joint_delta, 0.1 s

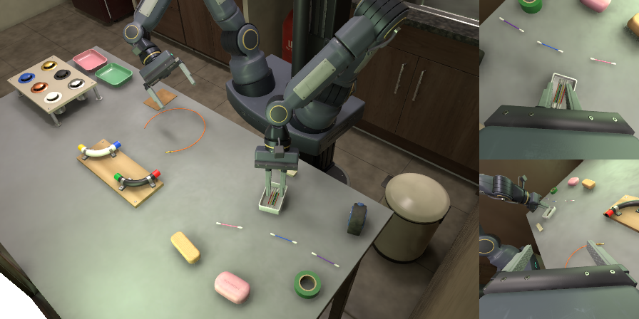R joints 0 14 -10 110 47 67 90, 413 -106 165, 7 87 -50, 85 -31 -43, 110. L joints 29 10 31 126 110 -43 89, 417 309 56, 37 29 -88, 63 -77 1, 24. Torso joints 397. Camera 874 746 901, -41 -52 -75, -73 68 -7

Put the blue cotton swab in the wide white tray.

L478522494461514434568500
